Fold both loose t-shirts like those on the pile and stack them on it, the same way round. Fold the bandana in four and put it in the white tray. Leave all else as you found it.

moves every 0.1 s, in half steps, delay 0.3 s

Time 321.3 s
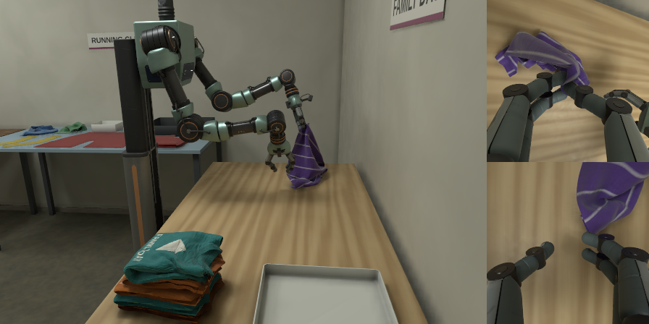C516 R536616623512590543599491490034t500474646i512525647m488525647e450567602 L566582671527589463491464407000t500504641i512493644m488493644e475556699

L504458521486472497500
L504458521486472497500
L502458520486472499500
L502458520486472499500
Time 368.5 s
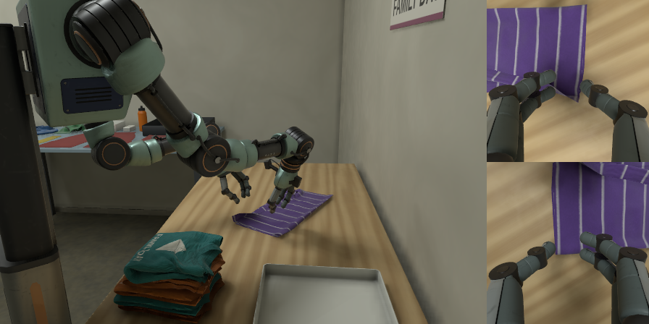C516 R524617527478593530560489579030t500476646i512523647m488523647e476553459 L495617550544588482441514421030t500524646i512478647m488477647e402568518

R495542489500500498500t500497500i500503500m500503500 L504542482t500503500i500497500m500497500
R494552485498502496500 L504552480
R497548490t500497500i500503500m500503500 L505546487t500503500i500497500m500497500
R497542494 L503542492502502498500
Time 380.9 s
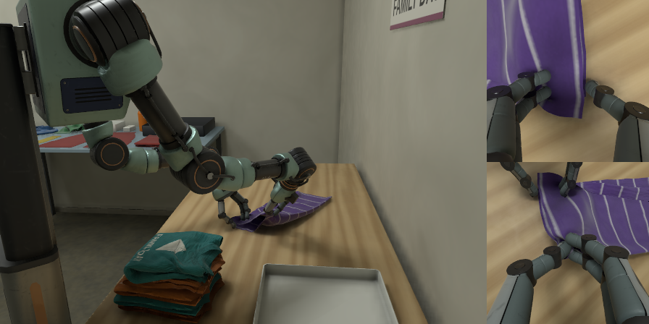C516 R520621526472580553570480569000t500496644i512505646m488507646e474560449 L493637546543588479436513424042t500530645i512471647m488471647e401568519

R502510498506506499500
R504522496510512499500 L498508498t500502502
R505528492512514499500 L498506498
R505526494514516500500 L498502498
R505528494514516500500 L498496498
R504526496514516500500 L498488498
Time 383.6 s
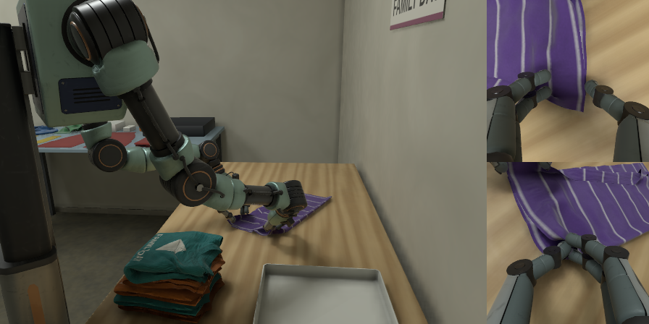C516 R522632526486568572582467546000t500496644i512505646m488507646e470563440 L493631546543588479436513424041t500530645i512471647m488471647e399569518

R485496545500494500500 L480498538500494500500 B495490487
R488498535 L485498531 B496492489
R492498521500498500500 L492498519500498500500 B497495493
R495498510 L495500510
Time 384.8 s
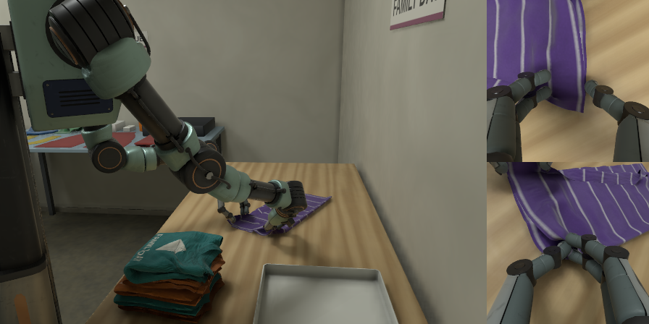C516 R522632525486568572582467546000t500496644i512505646m488507646e474556439 L493632546543588479436513424041t500530645i512471647m488471647e398569520

L501500490512496521500
L501504490512496523500
L501504492512496523500
L501506492514496524500i500501500m500501500
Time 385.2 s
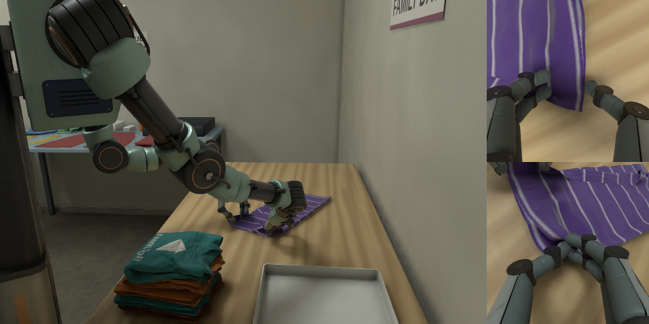C516 R522632525486568572582467546000t500496644i512505646m488507646e474556439 L493632545538591482436512424041t500530645i512471647m488471647e401569518

L501506494514498522500t500499500
L500508496512498521500
L500510498508498517500
L500512498507498513500
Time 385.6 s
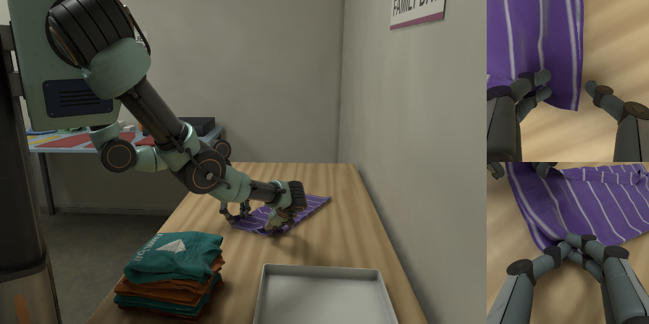C516 R522632525486568572582467546000t500496644i512505646m488507646e474556439 L493633544525596490436508423041t500530645i512471647m488471647e408568514

L498514498505498509500
L498514498503498506500t500498500i500502500m500502500
L500508500t500496499i500504499m500504499
L502504502502500500500t500490498i500508498m500508498
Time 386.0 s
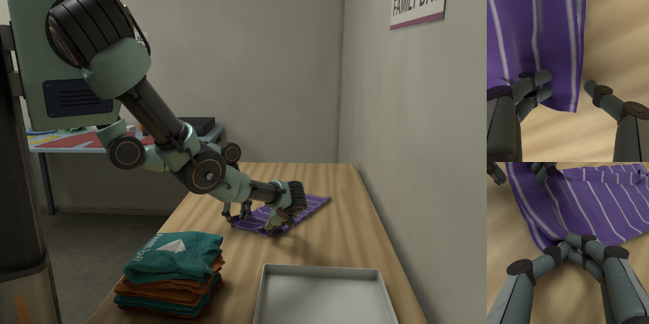C516 R522632525486568572582467546000t500496644i512505646m488507646e474556439 L493636544511599498437505423040t500529645i512472647m488472647e415566512

L502504504t500482495i500513497m500513497
L502502504t500481494i500514496m500514496
L502500504502500498500t500479492i500517495m500517495
L502498504i500513496m500514496
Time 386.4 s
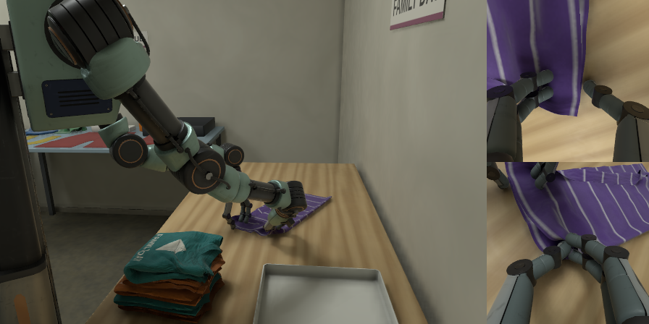C516 R522632525486568572582467546000t500496644i512505646m488507646e474556439 L493637544507600499437504422034t500526644i512476646m488475646e417565512

L502498502t500492498i500508498m500509498
L502498502t500499502i500504501m500504501
L502498502502500498500t500501503i500502501m500502501
L502498504t500500502m500503500
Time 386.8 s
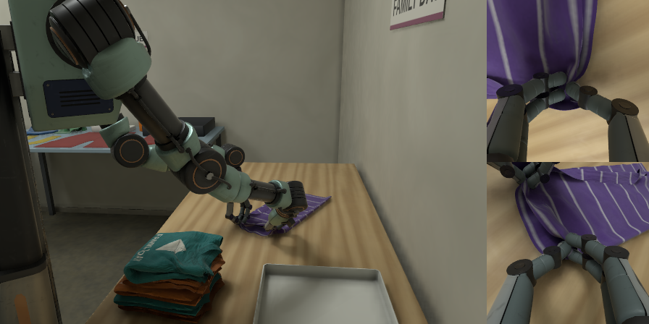C516 R522632525486568572582467546000t500496644i512505646m488507646e474556439 L493638545508600500437505422000t500506638i512490642m488490642e417565512

L502498502502500498500m500502500
L502498504i500503500m500503500
L502500502502500498500t500498500
L502500504t500495499i500506499m500505499
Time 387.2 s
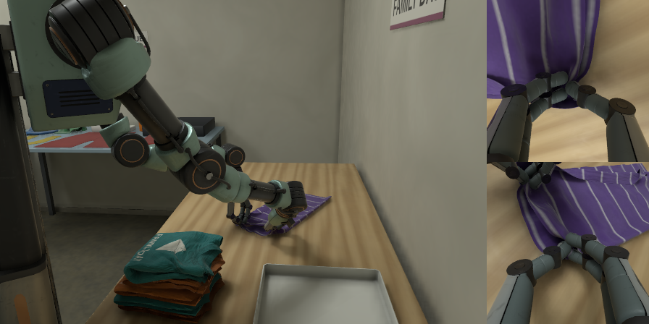C516 R522632525486568572582467546000t500496644i512505646m488507646e474556439 L494638546509600501437507422000t500506641i512492644m488493643e418565513

L502500502t500488495i500510496m500510496
L502500504
Lt500490496m500509497
Lt500493497i500507497m500507497
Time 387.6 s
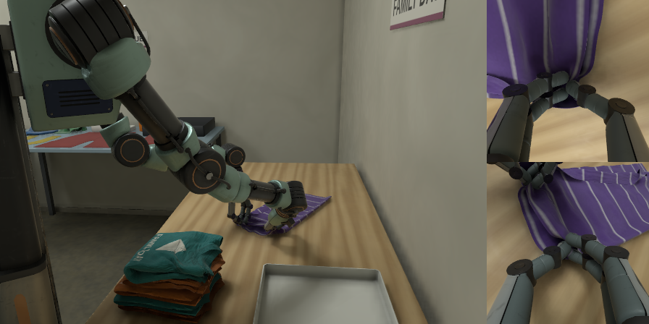C516 R522632525486568572582467546000t500496644i512505646m488507646e474556439 L495638547509600503437508422000t500506641i512493644m488493644e418564513

Lt500491496i500509496m500509496
Lt500485492i500514494m500514494
L498502500t500484491i500515493m500514493
L502502502m500515493
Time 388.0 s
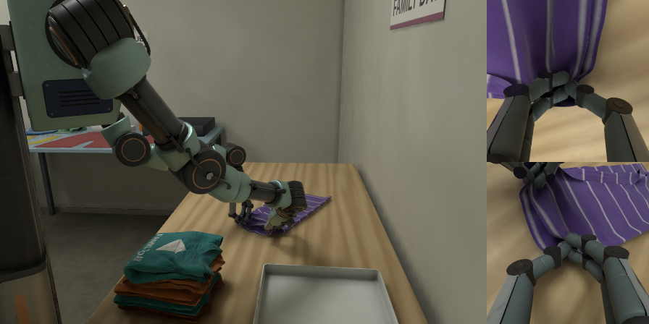C516 R522632525486568572582467546000t500496644i512505646m488507646e474556439 L495638547510599503437508422000t500505642i512493645m488494645e418564513

L503504506t500484491i500515493
hold
hold
Lt500483491
hold
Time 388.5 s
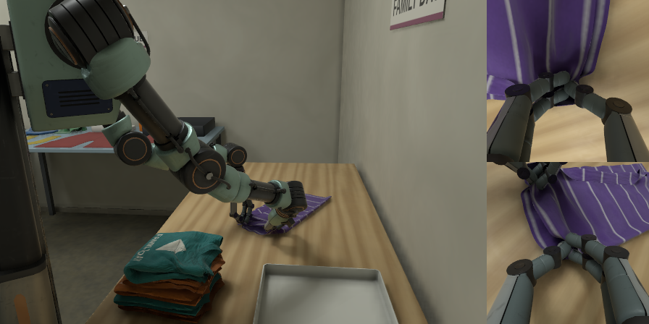C516 R522632525486568572582467546000t500496644i512505646m488507646e474556439 L496638548510599503437508422000t500504642i512494645m488495644e419564514

hold
L496496500t500483490i500515492m500515493
L496490500i500516492
L496484500
L498480500500500498500m500511495
L498478498499500492500i500515492
L496478498498498484500t500487493
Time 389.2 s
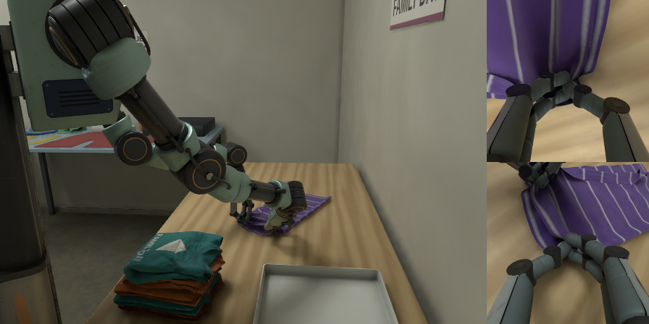C516 R522632525486568572582467546000t500496644i512505646m488507646e474556439 L496637548509600503437508422000t500500640i512495645m488500643e419564514

L494476499498498480500
L494474499496498479500
L498472500496498479500t500487492i500516492m500510494
L498474500498498480500m500511494
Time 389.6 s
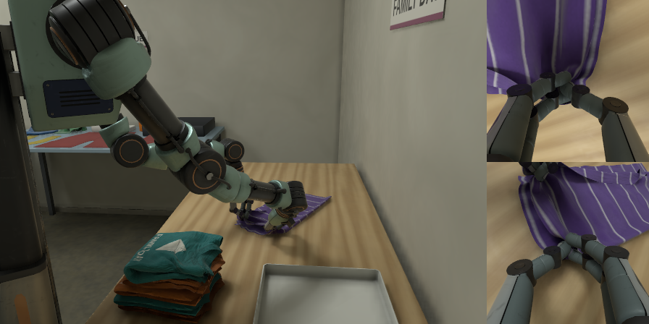C516 R522632525486568572582467546000t500496644i512505646m488507646e474556439 L496633548515599502438511422000t500499640i512496645m488501643e416565513

L498482500t500487492i500517492
L498492498498500496500
hold
Lt500486492
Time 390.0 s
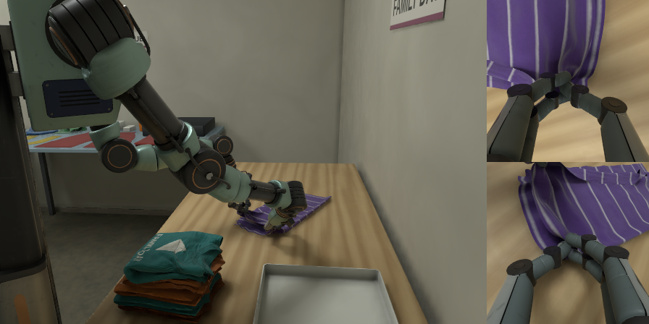C516 R522632525486568572582467546000t500496644i512505646m488507646e474556439 L496628548530596501442519421000t500499641i512496645m488501643e408568512

hold
L498498500
L498498502t500486491i500517491m500512494
hold
hold
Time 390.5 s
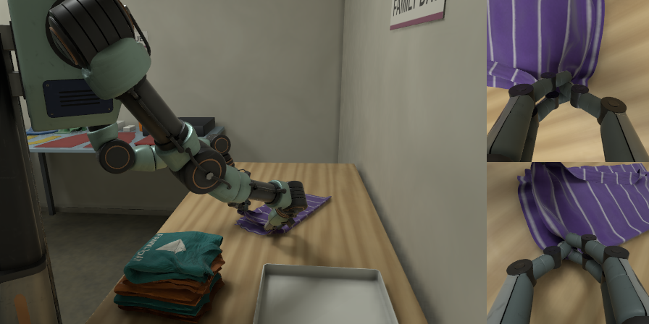C516 R522632525486568572582467546000t500496644i512505646m488507646e474556439 L496627548531595500442519421000t500499641i512496646m488501643e407568512

hold
L495512493501500506500
L489524487500502514500
L490528483498502518500
L492524483498502518500t500485491
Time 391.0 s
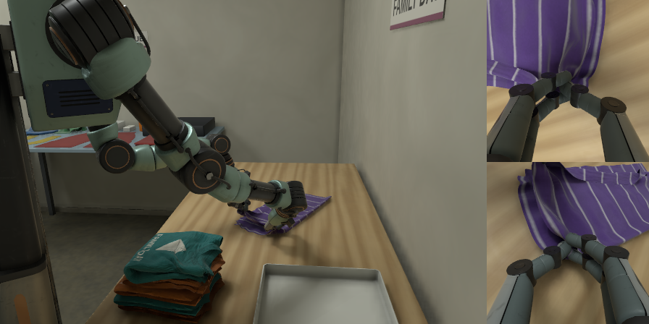C516 R522632525486568572582467546000t500496644i512505646m488507646e474556439 L496627549531595500442519421000t500499641i512496646m488501643e407568512

L492522485500502518500
L493518487500502518500
L495512491498502518500i500518490
L497506494498502516500
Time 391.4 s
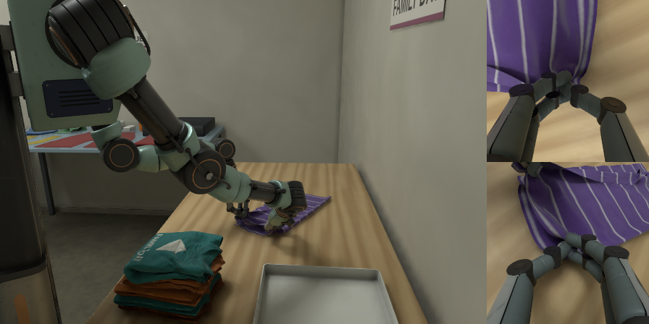C516 R522632525486568572582467546000t500496644i512505646m488507646e474556439 L494632546522598499440513421000t500499641i512496646m488501643e411567511

L496502498501500510500t500492494i500512493m500507496
L498500498500500504500t500503501i500502498m500497501
Lt500512504i500494500m500489503
Lt500513505i500493501
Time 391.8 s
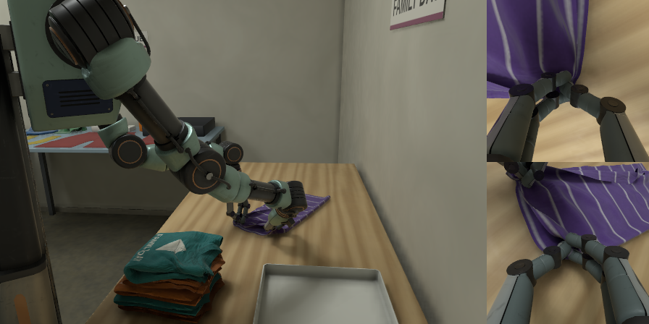C516 R522632525486568572582467546000t500496644i512505646m488507646e474556439 L493636544509600498437504422000t500499641i512496646m488501643e417565512

Lt500514505i500493501
Lt500509503i500496501m500493502
hold
Lt500502500i500497500m500496500
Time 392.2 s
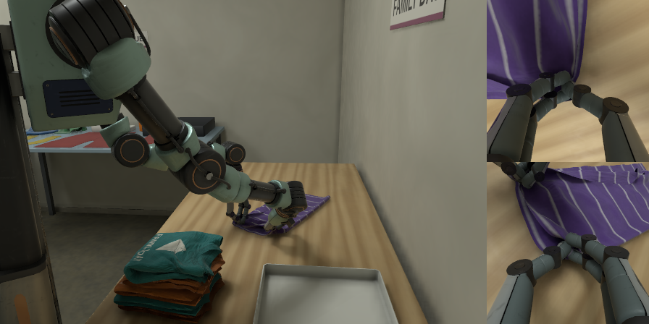C516 R522632525486568572582467546000t500496644i512505646m488507646e474556439 L493636544506600498437502422000t500501642i512495645m488498644e418565513

Lm500497500
L500496500t500503500i500496500m500496500
Lt500503500m500496500
L500496498t500504500i500496500m500496500
